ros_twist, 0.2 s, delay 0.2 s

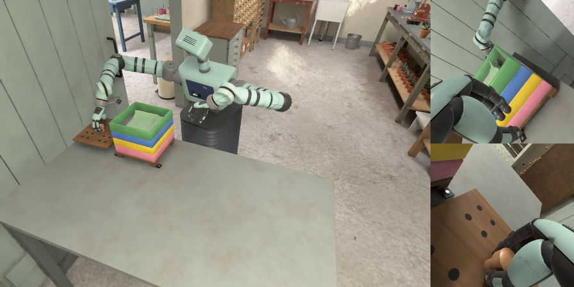R 641 -301 68, 0 0 -100, 98 18 0, 16, tips 13 23 104, 18 52 105, 3 53 105. L 497 190 220, 16 -15 -97, -15 97 -18, 19, tips 13 -24 104, 17 -55 105, 4 -54 105. Base. Camera 1298 698 858, -69 -35 -63, -49 87 4

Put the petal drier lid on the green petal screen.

right_twist: {linear: {x: 0.001, y: 0.000, z: 0.086}, angular: {x: -0.01, y: -0.03, z: 0.00}}
right_gripper: {position: 0.001}
right_thumb: {thumb_x: 0.000, thumb_y: 0.000, thumb_z: 0.000}
right_index: {index_x: 0.000, index_y: 0.000, index_z: 0.000}
right_middle: {middle_x: 0.000, middle_y: 0.000, middle_z: 0.000}
left_twist: {linear: {x: 0.000, y: 0.000, z: 0.000}, angular: {x: 0.00, y: 0.00, z: 0.00}}
left_gripper: {position: 0.018}
left_thumb: {thumb_x: 0.000, thumb_y: 0.000, thumb_z: 0.000}
left_index: {index_x: 0.000, index_y: 0.000, index_z: 0.000}
left_middle: {middle_x: 0.000, middle_y: 0.000, middle_z: 0.000}
cmd_vel: {linear: {x: 0.000, y: 0.000}, angular: {z: 0.00}}
